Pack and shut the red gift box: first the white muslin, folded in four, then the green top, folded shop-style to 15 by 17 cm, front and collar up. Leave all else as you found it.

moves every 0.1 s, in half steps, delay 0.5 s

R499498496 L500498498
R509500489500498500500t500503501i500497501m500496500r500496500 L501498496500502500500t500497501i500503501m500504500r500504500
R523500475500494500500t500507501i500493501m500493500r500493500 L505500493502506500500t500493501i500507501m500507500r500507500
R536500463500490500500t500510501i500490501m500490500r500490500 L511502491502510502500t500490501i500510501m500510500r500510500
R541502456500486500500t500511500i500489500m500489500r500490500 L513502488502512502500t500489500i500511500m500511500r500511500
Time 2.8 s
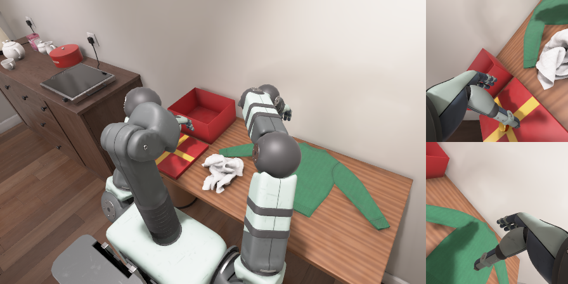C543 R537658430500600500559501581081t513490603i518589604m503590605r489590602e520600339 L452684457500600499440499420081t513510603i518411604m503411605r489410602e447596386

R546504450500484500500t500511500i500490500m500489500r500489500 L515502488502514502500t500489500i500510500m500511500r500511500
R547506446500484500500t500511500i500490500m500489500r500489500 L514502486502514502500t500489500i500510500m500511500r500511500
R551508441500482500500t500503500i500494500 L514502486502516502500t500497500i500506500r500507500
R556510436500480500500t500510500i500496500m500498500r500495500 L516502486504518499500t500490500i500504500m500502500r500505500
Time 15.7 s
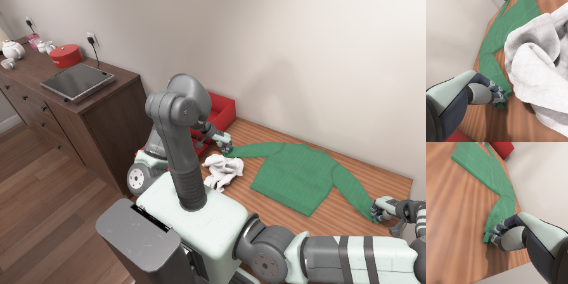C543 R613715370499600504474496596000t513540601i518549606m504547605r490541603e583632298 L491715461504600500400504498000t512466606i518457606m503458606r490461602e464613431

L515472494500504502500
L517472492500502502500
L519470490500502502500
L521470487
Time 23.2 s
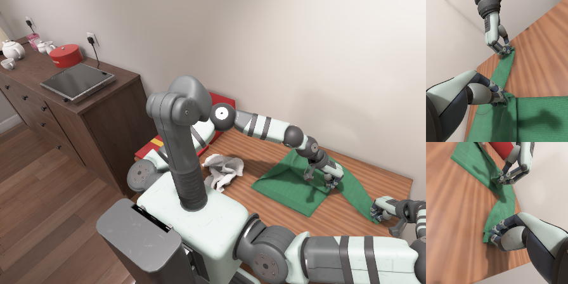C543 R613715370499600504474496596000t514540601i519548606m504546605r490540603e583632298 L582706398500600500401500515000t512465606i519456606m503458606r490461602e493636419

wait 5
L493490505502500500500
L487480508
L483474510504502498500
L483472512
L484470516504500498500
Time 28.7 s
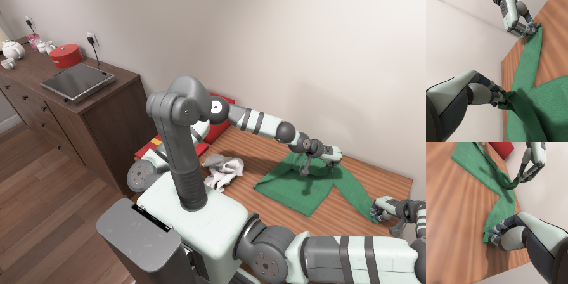C543 R613715370499600504474496596000t514540601i519548606m504546605r490540603e583632298 L586697414523593528403520514000t512465606i519456606m503458606r490461602e488631423

L445492499489478505500e480490515
L445492499489478505500
L447496499489478505500
L447498497489478505500
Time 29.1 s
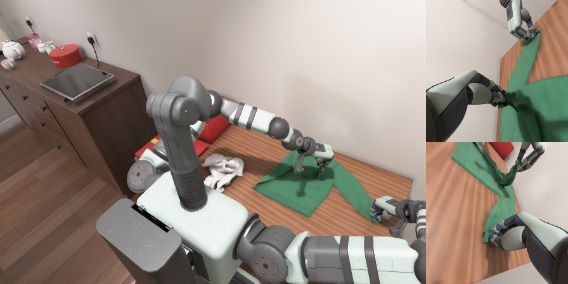C543 R613715370499600504474496596000t514540601i519548606m504546605r490540603e583632298 L577694413517596522401516503000t512465606i519456606m503458606r490461602e483626426

L451502494489478505500
L453510494489480505500
L457520491490480503500
L458528489492480503500
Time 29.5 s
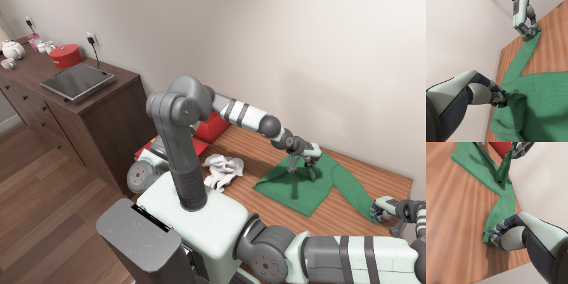C543 R613715370499600504474496596000t514540601i519548606m504546605r490540603e583632298 L566692413509598515402511485000t512465606i519456606m503458606r490461602e478623428

L462532489492480503500
L466534488492482503500
L472532489494484503500
L476530489496486501500
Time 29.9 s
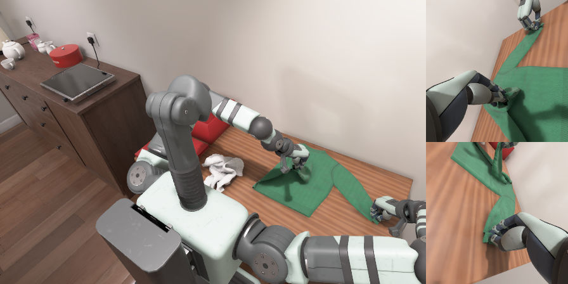C543 R613715370499600504474496596000t514540601i519548606m504546605r490540603e583632298 L555693411503600508405506469000t512465606i519456606m503458606r490461602e475621430

L478530489498488500500
L483530490500492500500
L487526490500492500500e518518496
L487524490500492500500
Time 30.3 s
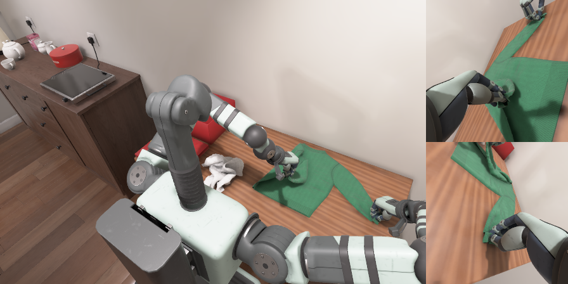C543 R613715370499600504474496596000t514540601i519548606m504546605r490540603e583632298 L547700409501600502411501455000t512465606i519456606m503458606r490461602e475622430

L489522491500494500500
L491520493500496500500
L494512497
hold
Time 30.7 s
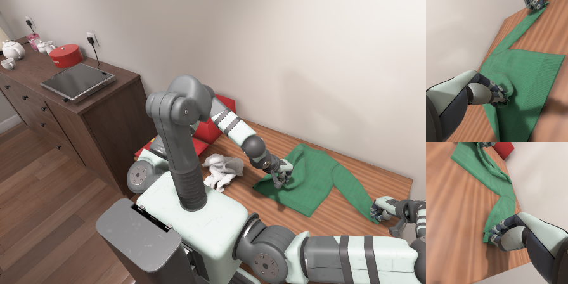C543 R613715370499600504474496596000t514540601i519548606m504546605r490540603e583632298 L543707406500600500415500447000t512465606i519456606m503458606r490461602e478624429

hold
hold
Lt504468484i497519491m502509494r500499500
Lt502485493i498507496m501500497r499494500
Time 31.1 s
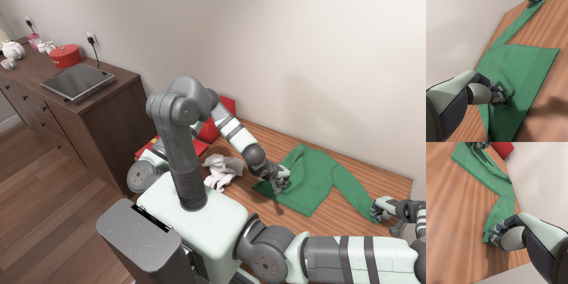C543 R613715370499600504474496596000t514540601i519548606m504546605r490540603e583632298 L541712404500600500418500443000t512465606i519456606m503458606r490461602e482626427

Lt500506499i499492500m500490499r499486500
Lt499515500i499488500m499490500r499484500
Lt500516499i499485500m499488500r500487500
Lt500512499i500491499r501493500
Lt500504499i500498499m499497499
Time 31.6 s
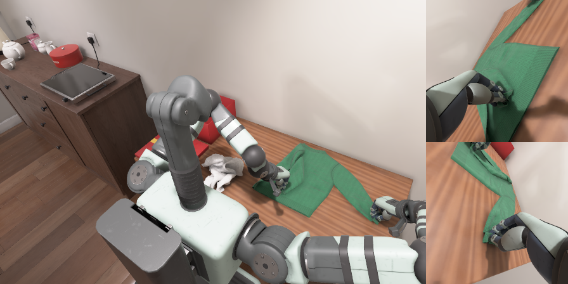C543 R613715370499600504474496596000t514540601i519548606m504546605r490540603e583632298 L540712404500600500418500443000t512465606i519456606m503457606r490461602e482627427

hold
L498498500t500499500
L498496500
hold
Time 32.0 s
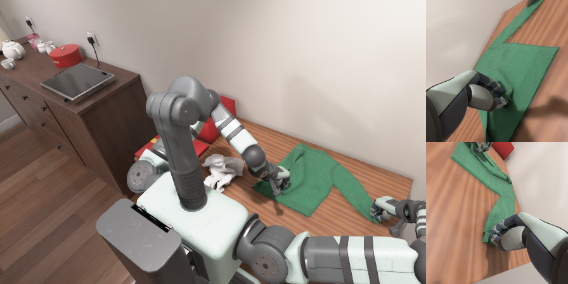C543 R613715370499600504474496596000t514540601i519548606m504546605r490540603e583632298 L540712404500600500418500443016t512475605i518445606m504446606r489446602e482627427

L498496498
hold
hold
L498500500
hold
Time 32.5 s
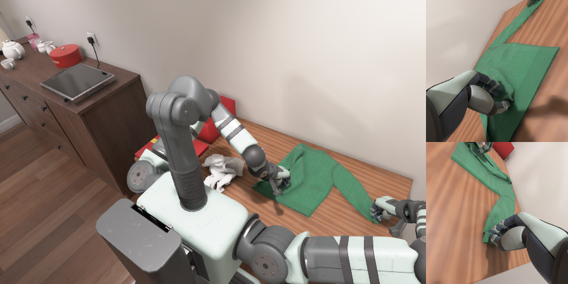C543 R613715370499600504474496596000t514540601i519548606m504546605r490540603e583632298 L540712405500600500418500443023t512479604i518443605m503443605r490443602e482626427

hold
L498486500500502500500
L496474499500506500500
L494466499500508500500
L494464499500510500500
L494466499500512498500
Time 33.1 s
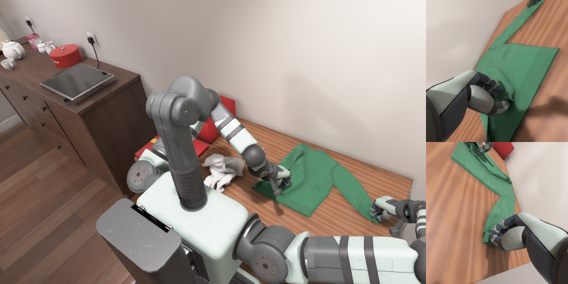C543 R613715370499600504474496596000t514540601i519548606m504546605r490540603e583632298 L540712404500600500418500443023t512478604i518443605m503443605r490443602e482626427

L492472499500516498500
L486478502500522500500
L482482502500526500500
L476484505500528500500
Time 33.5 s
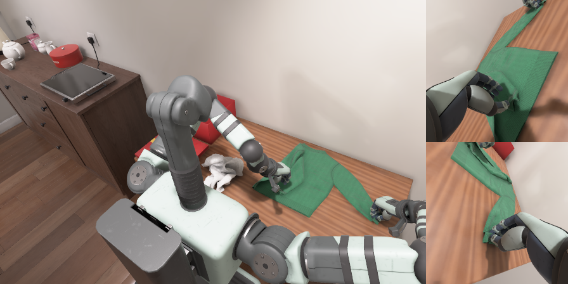C543 R613715370499600504474496596000t514540601i519548606m504546605r490540603e583632298 L540706404500600500416500447023t512478604i518443605m503443605r490443602e479623428

L472486506500530500500e453512540
L469488508500532500500e447518543
L467490510500532500500
L465492511500532500500
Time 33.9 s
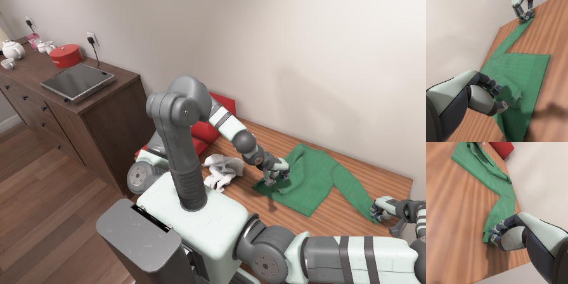C543 R613715370499600504474496596000t514540601i519548606m504546605r490540603e583632298 L538701405500600500409500459023t512478604i518443605m503443605r490443602e472621432

L467494510500532500500
L469496512500532500500
L471500512500534502500
L473502511500532502500
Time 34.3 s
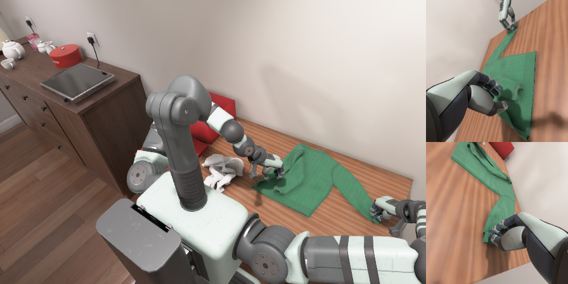C543 R613715370499600504474496596000t514540601i519548606m504546605r490540603e583632298 L533698406501600500402501478023t512478604i518443605m503443605r490443602e461622440

L475502511500530500500
L477504511500528500500
L477506511500528500500
L479506511500526500500e475524511
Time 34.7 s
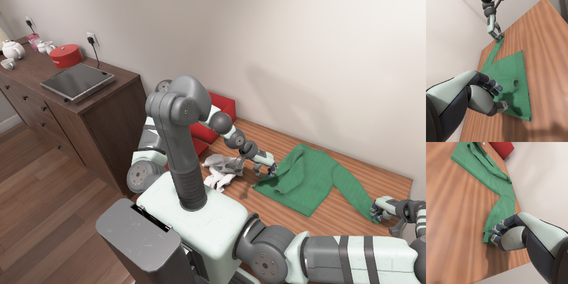C543 R613715370499600504474496596000t514540601i519548606m504546605r490540603e583632298 L526697409501600500400501506023t512478604i518443605m503443605r490443602e449626447

L481506510500524500500
L483508508500522500500
L485508508500520500500
L487508508500516500500
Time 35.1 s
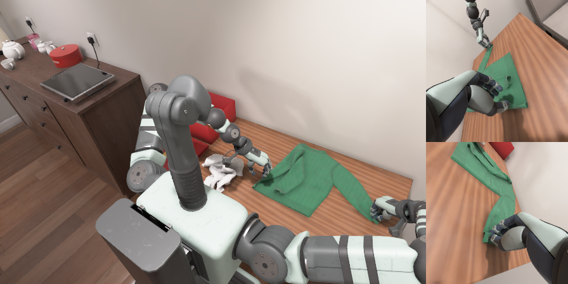C543 R613715370499600504474496596000t514540601i519548606m504546605r490540603e583632298 L521698411500600500404500528023t512478604i518443605m503443605r490443602e440630451

L489506505500514500500
L492502503
hold
hold
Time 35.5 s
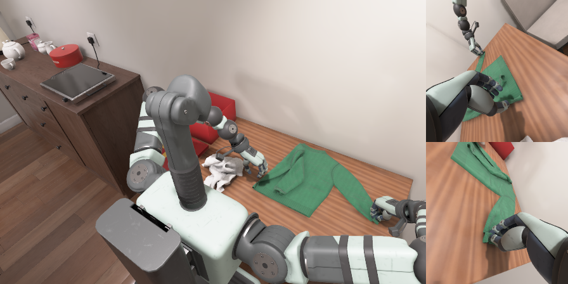C543 R613715370499600504474496596000t514540601i519548606m504546605r490540603e583632298 L517699413500600500411500545023t512478604i518443605m503443605r490443602e435635453

L501506494500502500500
L503514490500504500500
L505522489500506500500
L505526489500508500500
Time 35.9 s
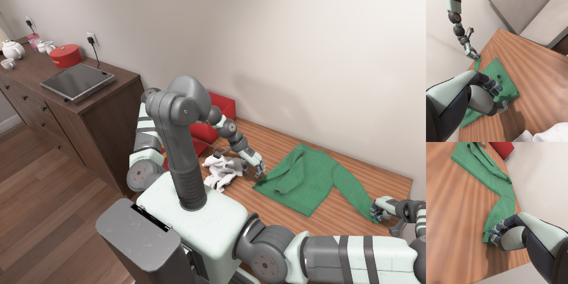C543 R613715370499600504474496596000t514540601i519548606m504546605r490540603e583632298 L515701414500600500415500552023t512478604i518443605m503443605r490443602e433636453

L503530490500510500500
L503530492500510500500
L501530496
L500528498
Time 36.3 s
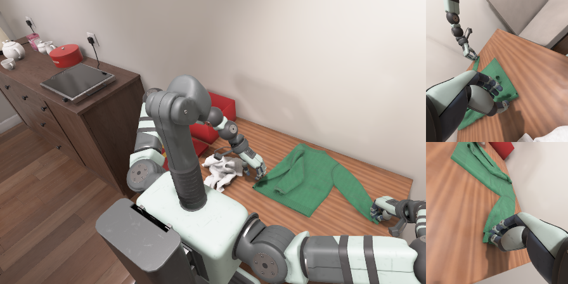C543 R613715370499600504474496596000t514540601i519548606m504546605r490540603e583632298 L516703413500600500416500554023t512478604i518443605m503443605r490443602e434637453

L500524498
L500518498
L498510498e504512501
Le500510502
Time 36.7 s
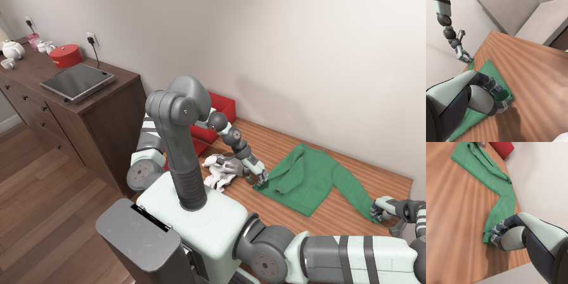C543 R613715370499600504474496596000t514540601i519548606m504546605r490540603e583632298 L517709411500600500420500560023t512478604i518443605m503443605r490443602e438639454

L498500500
hold
Li500501500m500501500r500502500
Lt500496500i500504500m500505500r500506500
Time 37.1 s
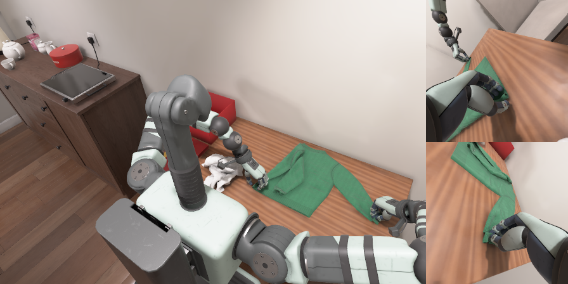C543 R613715370499600504474496596000t514540601i519548606m504546605r490540603e583632298 L517714411500600500420500560023t512478604i518443605m503443605r490443602e440642455

hold
Li500504500m500505500r500506500
Lt500497500i500504500m500505500r500506500
Lt500497500i500504500m500505500r500506500
Lt500497500i500504500m500505500r500506500
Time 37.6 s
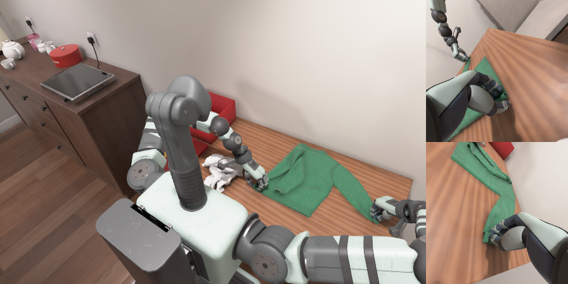C543 R613715370499600504474496596000t514540601i519548606m504546605r490540603e583632298 L517715411500600500420500560022t512478604i518443605m503443605r490443602e440644455

Lt500497500i500505500m500505500r500506500
Lt500497500i500505500m500505500r500506499
Lt500496500i500505500m500505500r500506499
Lt500496500i500505500m500505500
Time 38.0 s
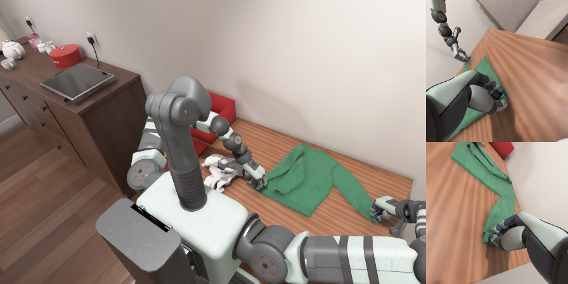C543 R613715370499600504474496596000t514540601i519548606m504546605r490540603e583632298 L517715411500600500420500560013t512474604i518448605m503449605r490451603e440644455

Lt500496500i500505499m500505500
Lt500495500i500506498
Lt500494500
Lt500497499i500501500m501503499
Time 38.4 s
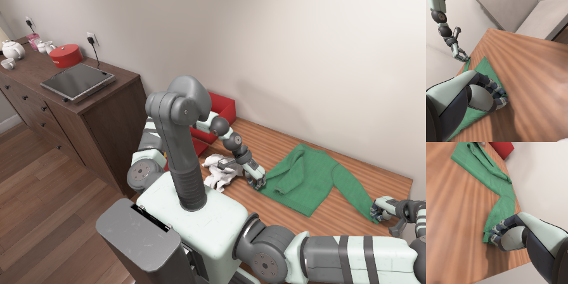C543 R613715370499600504474496596000t514540601i519548606m504546605r490540603e583632298 L517715411500600500420500560004t513471604i518453605m503455605r489458603e440644455

Lt501485494i499508497m501506497
Lt503474488i498515494m502510495
Lt504467482i497519490m502511493
Lt504468483
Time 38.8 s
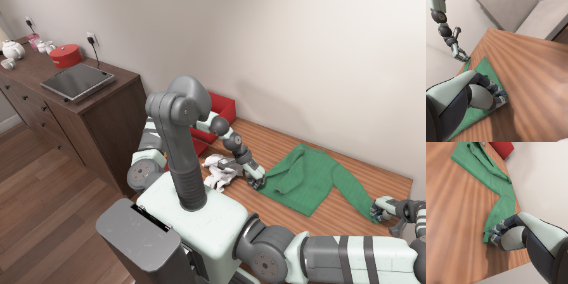C543 R613715370499600504474496596000t514540601i519548606m504546605r490540603e583632298 L517715411500600500420500560000t512470605i518457605m503459606r489462602e440644455

hold
hold
hold
hold
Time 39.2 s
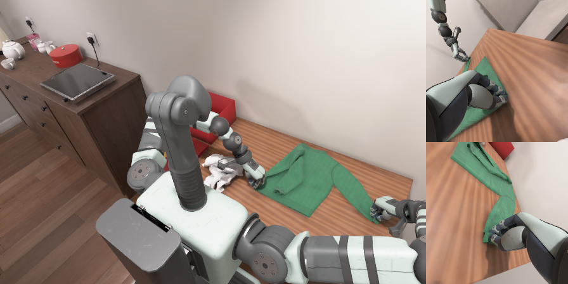C543 R613715370499600504474496596000t514540601i519548606m504546605r490540603e583632298 L517715411500600500420500560000t512468605i518458606m502461606r489462602e440644455

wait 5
L500494498502502502500
L503488496505502505500
L505484493505500507500
L507486493507500507500
L509488491507500509500
L511490489507500511500
L514492486509500511500
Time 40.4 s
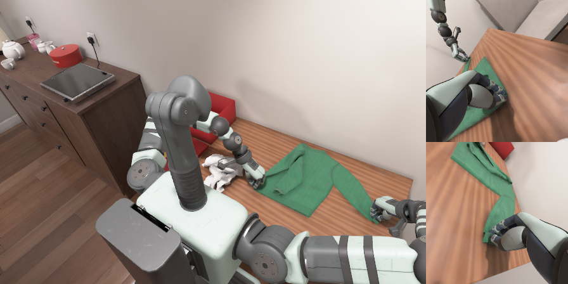C543 R613715370499600504474496596000t514540601i519548606m504546605r490540603e583632298 L517714411499600500420499560000t513466604i519457606m503462605r489462602e440643455

L516494486509500511500
L516498486509500511500
L516498484509500511500
L514502484507500511500
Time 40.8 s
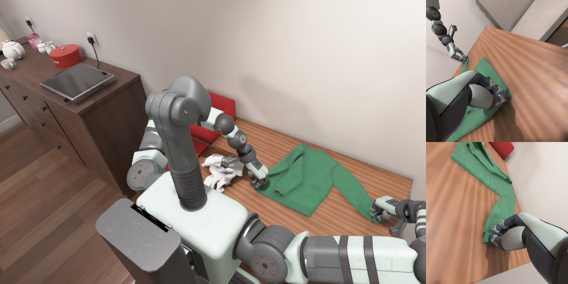C543 R613715370499600504474496596000t514540601i519548606m504546605r490540603e583632298 L519711409493600505421491560000t513466604i519457606m503462605r489462602e446638452

L514506486507500511500
L511508491507500509500
L509510491507500507500
L507510493507500507500
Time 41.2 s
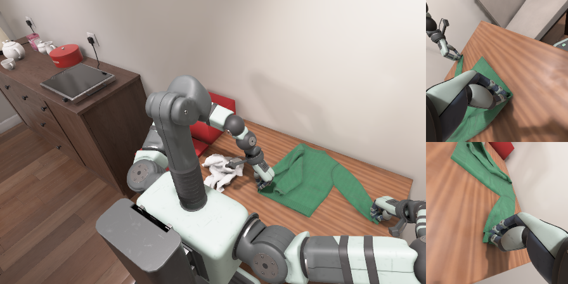C543 R613715370499600504474496596000t514540601i519548606m504546605r490540603e583632298 L523710407485598512422481559000t513466604i519457606m503462605r489462602e456633448

L505508493505500505500m502509495
L503504496
hold
L498500500500500500500
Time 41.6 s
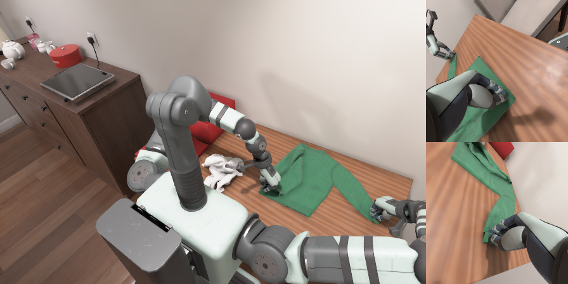C543 R613715370499600504474496596000t514540601i519548606m504546605r490540603e583632298 L526711404477596517424471558000t513466604i519457606m503462605r489462602e466631442

hold
hold
L498498500
hold
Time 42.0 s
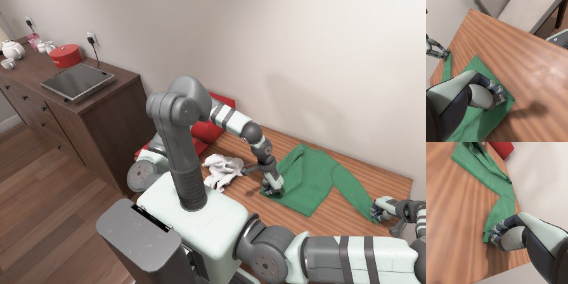C543 R613715370499600504474496596000t514540601i519548606m504546605r490540603e583632298 L528713403473594521425466557000t513466604i519457606m503462605r489462602e470630439

hold
hold
L500500498
L502500498
L503500496
L503500496500498500500
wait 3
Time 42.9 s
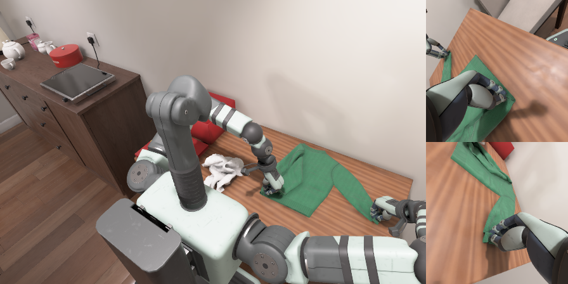C543 R613715370499600504474496596000t514540601i519548606m504546605r490540603e583632298 L528713403473594521425466557000t513465604i519457606m503462605r489462602e471630439

L500500498
L502498498t503478489i497514493m501504496r500497501
L502498498t501494497i498500499m500494499r500494500
L501498496t500507500i499490501m500486500r500484502
L501498496500502500500t499510501i498490500r500488500
L501498496t499512501i498492498m501488500
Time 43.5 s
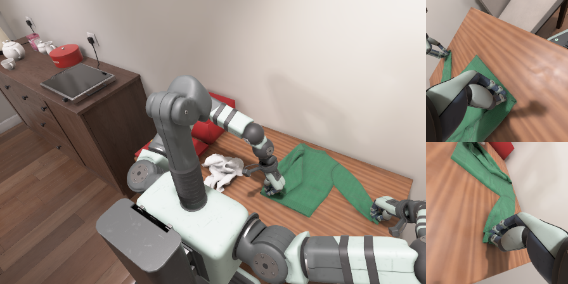C543 R613715370499600504474496596000t514540601i519548606m504546605r490540603e583632298 L529713402472594520425466556000t513465604i519457606m503462605r489462602e472630439

Lt499507501i499496499m501494500r500497499
Lt500502500i500499499m500498500
Li501501500
hold
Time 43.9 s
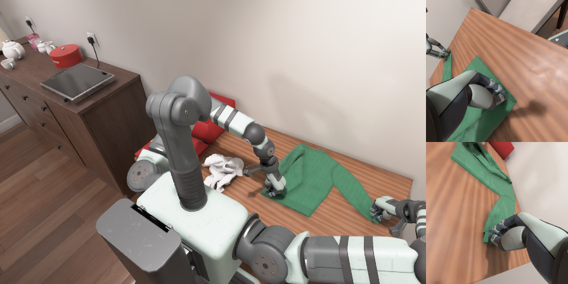C543 R613715370499600504474496596000t514540601i519548606m504546605r490540603e583632298 L529713401472594521425466556000t513465603i519453606m503456605r489456602e472630438

hold
L504486498498500496500e497504504
L507470495495500493500
L506464499497498492500
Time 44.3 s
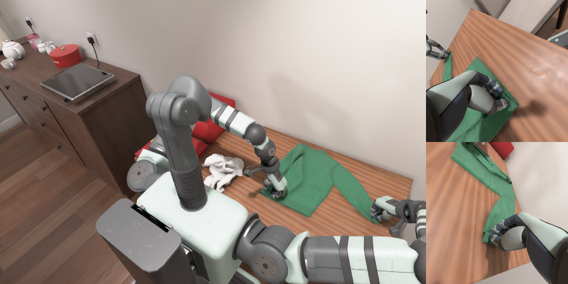C543 R613715370499600504474496596000t514540601i519548606m504546605r490540603e583632298 L530713401472594521425465557017t512475605i517446605m504446605r489447602e473630438

L505460505497496490500
L504458518496496486500
L506454533498494484500
L512456547498492484500
L517462556498492482500
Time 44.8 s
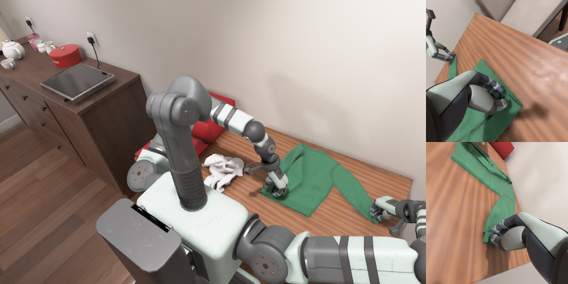C543 R613715370499600504474496596000t514540601i519548606m504546605r490540603e583632298 L531709400476595519424469557015t513475604i518447605m503446605r489447602e472630438

L523476557500494484500
L529488555502494486500e492516513
L535496552504496485500
L537500552506498487500
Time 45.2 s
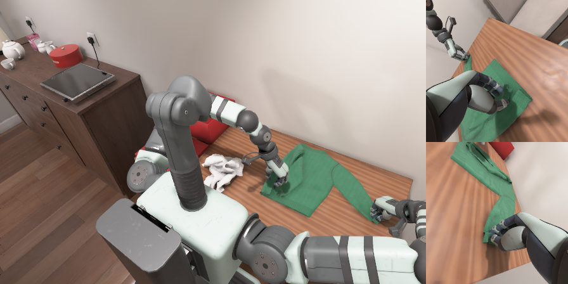C543 R613715370499600504474496596000t514540601i519548606m504546605r490540603e583632298 L533700406485597516419478554015t513475604i518447605m503446605r489447602e465627441

L539500552507496489500
L541500551507496489500
L539502550507498489500
L539502550507498489500
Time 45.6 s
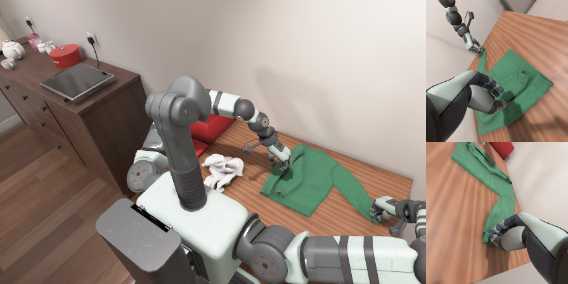C543 R613715370499600504474496596000t514540601i519548606m504546605r490540603e583632298 L540695418496599516414488550015t513475604i518447605m503446605r489447602e459627444

L538504548507498489500
L536504544505498489500
L533504540505498491500e520522499
L533504536505498491500
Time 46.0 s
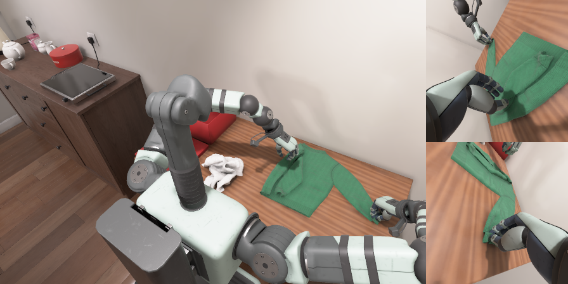C543 R613715370499600504474496596000t514540601i519548606m504546605r490540603e583632298 L549696430503598521413493548015t513475604i518447605m503446605r489447602e461630445

L528504529503498494500
L523504523503498496500
L514502514
L503500506502500498500
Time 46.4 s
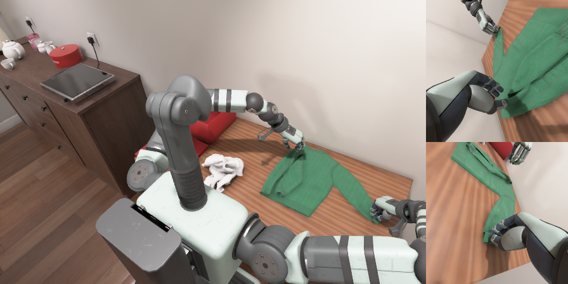C543 R613715370499600504474496596000t514540601i519548606m504546605r490540603e583632298 L558697440510596525412498547015t513475604i518447605m503446605r489447602e464632444

hold
hold
L504504501499502504500t500502500i500497500m500498500r500497500
L513508506495504509500t500504500i500495500m500496500r500495500
